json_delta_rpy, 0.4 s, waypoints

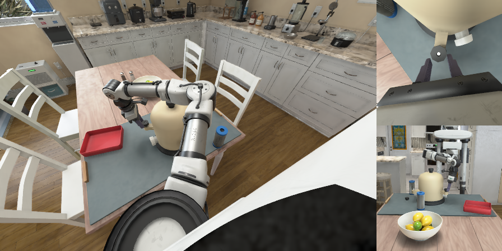R 764 -16 147, -3 -21 -98, -99 12 0, 39. Base. Head -27 49. Camera 239 -35 654, 58 -30 -75, -45 -89 0

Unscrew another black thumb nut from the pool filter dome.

{"arm": {"position": {"x": -5.6, "y": -35.9, "z": 0.2}, "rotation": {"roll": -0.1, "pitch": -0.2, "yaw": 0.0}}, "base": {"forward": 0.0, "left": -0.1, "turn_left": 0.0}, "head": {"pan": 0.1, "tilt": 0.0}}
